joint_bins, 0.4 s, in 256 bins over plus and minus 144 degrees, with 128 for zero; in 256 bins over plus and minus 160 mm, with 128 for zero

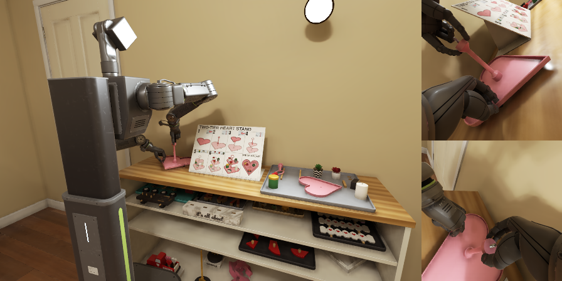R joints 96 23 -119 100 60 -49 71, 521 -23 146, -13 -5 -99, 92 37 -14, 27, tips 11 20 104, 21 59 105, 5 60 105, -8 33 50, -18 33 46. L joints 17 24 -34 94 47 -49 -28, 503 64 23, 15 -13 -98, -58 79 -20, 0, tips 11 -35 104, 21 -45 105, 5 -44 104, -9 -36 47, -18 -35 43. Torso joints 772. Base. Camera -690 -647 463, 93 29 -22, 29 -96 -2

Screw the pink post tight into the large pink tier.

128 129 128 128 130 130 123 107 128 125 128 128 130 128 128 130 128 128 128 129 128 128 129 128 128 128 128 128 128 128 0 129 128 128 128 128 128 128 129 128 128 128 128 128 128 128 128 128 128 128
